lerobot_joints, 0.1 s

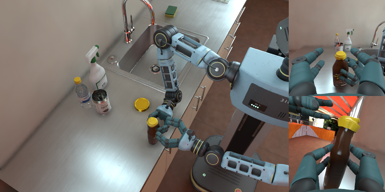R joints 44 107 -118 129 -94 -73 -127, 339 -397 100, 100 5 6, 4 -97 23, 26, tips 19 -13 129, 19 29 133, -19 23 131, -19 -21 131. L joints 77 -6 -99 78 -139 -13 -52, 366 -338 205, -7 -100 0, -100 7 0, 65, tips 19 41 131, 19 -41 131, -19 -41 131, -19 41 131. Torso joints 749. Camera 824 -126 1138, -49 -32 -81, -49 87 -4
{"right_j1.pos": 44.1, "right_j2.pos": 107.1, "right_j3.pos": -118.2, "right_j4.pos": 129.4, "right_j5.pos": -94.5, "right_j6.pos": -73.4, "right_j7.pos": -127.3, "right_grip.pos": 24, "right_thumb_x.pos": 19.3, "right_thumb_y.pos": -13.0, "right_thumb_z.pos": 128.5, "right_index_x.pos": 18.6, "right_index_y.pos": 29.4, "right_index_z.pos": 132.9, "right_middle_x.pos": -18.6, "right_middle_y.pos": 22.9, "right_middle_z.pos": 131.2, "right_ring_x.pos": -18.6, "right_ring_y.pos": -21.2, "right_ring_z.pos": 130.7, "left_j1.pos": 77.5, "left_j2.pos": -6.1, "left_j3.pos": -99.2, "left_j4.pos": 78.0, "left_j5.pos": -139.4, "left_j6.pos": -12.6, "left_j7.pos": -52.0, "left_grip.pos": 58, "left_thumb_x.pos": 18.8, "left_thumb_y.pos": 40.5, "left_thumb_z.pos": 131.3, "left_index_x.pos": 18.6, "left_index_y.pos": -40.6, "left_index_z.pos": 131.1, "left_middle_x.pos": -18.6, "left_middle_y.pos": -41.0, "left_middle_z.pos": 131.2, "left_ring_x.pos": -18.6, "left_ring_y.pos": 40.7, "left_ring_z.pos": 131.4, "t1.pos": 749.1}

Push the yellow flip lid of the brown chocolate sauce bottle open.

{"right_j1.pos": 41.7, "right_j2.pos": 108.7, "right_j3.pos": -115.2, "right_j4.pos": 123.7, "right_j5.pos": -106.5, "right_j6.pos": -70.6, "right_j7.pos": -115.7, "right_grip.pos": 10, "right_thumb_x.pos": 18.4, "right_thumb_y.pos": -2.4, "right_thumb_z.pos": 123.6, "right_index_x.pos": 18.6, "right_index_y.pos": -8.9, "right_index_z.pos": 117.2, "right_middle_x.pos": -18.6, "right_middle_y.pos": -6.5, "right_middle_z.pos": 118.6, "right_ring_x.pos": -18.6, "right_ring_y.pos": 5.9, "right_ring_z.pos": 118.9, "left_j1.pos": 76.5, "left_j2.pos": -5.6, "left_j3.pos": -99.6, "left_j4.pos": 79.9, "left_j5.pos": -139.7, "left_j6.pos": -12.6, "left_j7.pos": -52.8, "left_grip.pos": 59, "left_thumb_x.pos": 18.8, "left_thumb_y.pos": 40.7, "left_thumb_z.pos": 131.3, "left_index_x.pos": 18.6, "left_index_y.pos": -41.0, "left_index_z.pos": 131.1, "left_middle_x.pos": -18.6, "left_middle_y.pos": -41.3, "left_middle_z.pos": 131.2, "left_ring_x.pos": -18.6, "left_ring_y.pos": 40.5, "left_ring_z.pos": 131.2, "t1.pos": 748.7}
